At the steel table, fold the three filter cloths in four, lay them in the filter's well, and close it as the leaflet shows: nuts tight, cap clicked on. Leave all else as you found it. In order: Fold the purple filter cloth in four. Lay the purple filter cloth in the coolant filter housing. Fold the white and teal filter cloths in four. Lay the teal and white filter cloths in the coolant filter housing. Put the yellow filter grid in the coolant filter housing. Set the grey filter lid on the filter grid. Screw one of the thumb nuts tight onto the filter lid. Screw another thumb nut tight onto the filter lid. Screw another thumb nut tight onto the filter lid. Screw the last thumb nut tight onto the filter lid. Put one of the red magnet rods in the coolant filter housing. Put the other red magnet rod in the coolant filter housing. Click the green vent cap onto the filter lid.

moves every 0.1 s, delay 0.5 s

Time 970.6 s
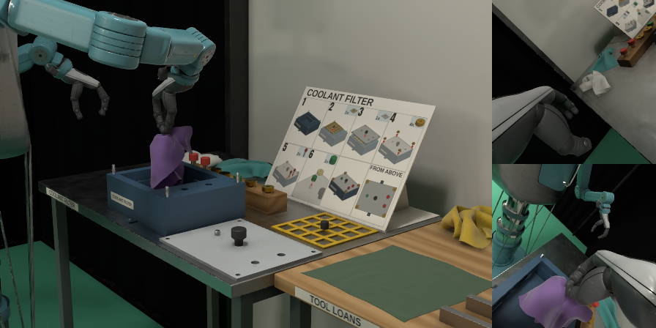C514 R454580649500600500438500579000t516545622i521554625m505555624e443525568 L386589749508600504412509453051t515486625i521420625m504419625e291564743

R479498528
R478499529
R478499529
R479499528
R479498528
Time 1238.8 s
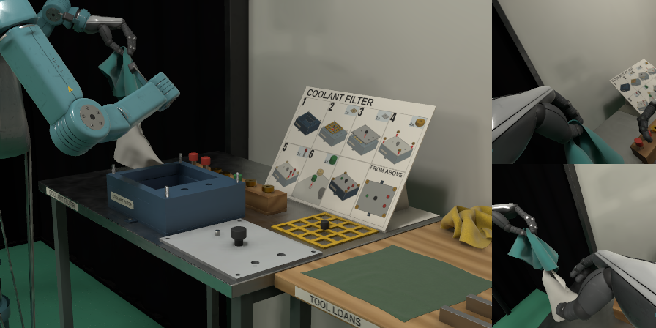C514 R431577698431547556559491580055t515512624i521582625m504582625e418569588 L417544734551585489420542458000t512461624i522449624m504446624e317558748

R499503516501505504500
R499504519501506505500t500495500i500505500m500505500
R499504519501506505500t500498500i500502500m500502500
R499503518501506506500t500495500i500505500m500505500
R499503518501506506500t500498500i500502500m500502500
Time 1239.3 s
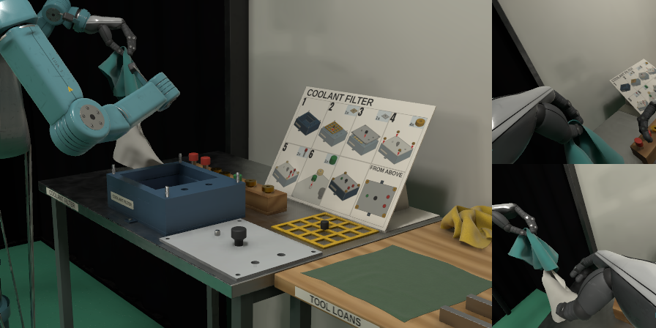C514 R431577698431547556559491580055t515512624i521582625m504582625e418569588 L417544734551585489420542458000t512461624i522449624m504446624e317558748

R499504518501506505500t500494500i500506500m500506500
R498504518501505505500t500495500
R494505517500503503500
R489506516
R486508515500501500500
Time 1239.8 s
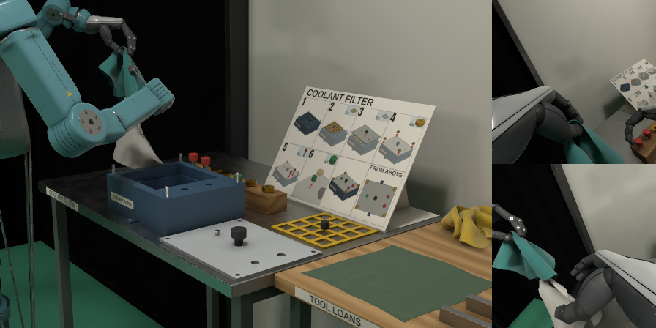C514 R431578708433539563567496574064t515508624i521586625m504586625e415572595 L417544734551585489420542458000t512461624i522449624m504446624e317558748

R486508515
R486508515
R486507515
R486507515
R487507514e497500510
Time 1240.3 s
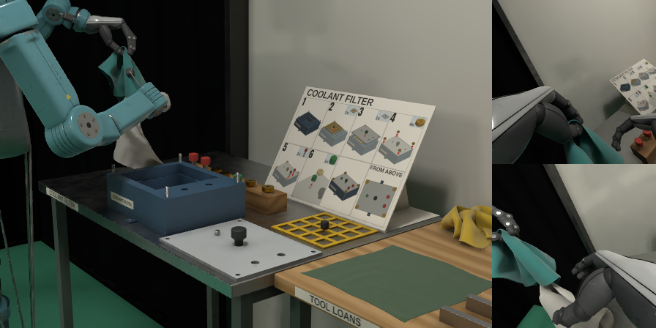C514 R427581718435534568573500569076t515502624i521592625m504592625e411574603 L417544734551585489420542458000t512461624i522449624m504446624e317558748

R492505509e501499505
hold
R500500500
Rt500503500i500497500m500497500
Rt500504500i500498500m500499500
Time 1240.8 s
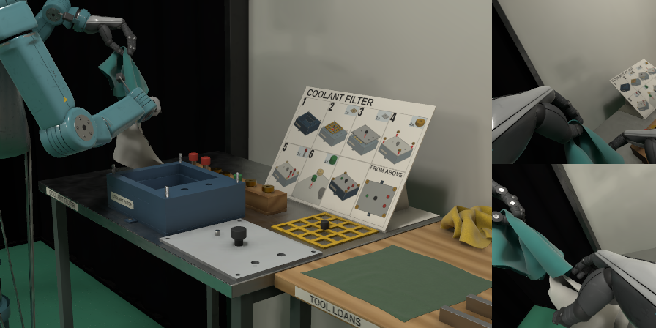C514 R421585725436534569573500568076t515502624i521592625m504592625e407576609 L417544734551585489420542458000t512461624i522449624m504446624e317558748

Rt501512501i500492501m500496500
Rt500501500i500499500m500499500
Rt500509500i500494500m500496500
Rt500497499i500501499m500498500
Rt500505500i500497500m500497500
Rt499500500m500498500
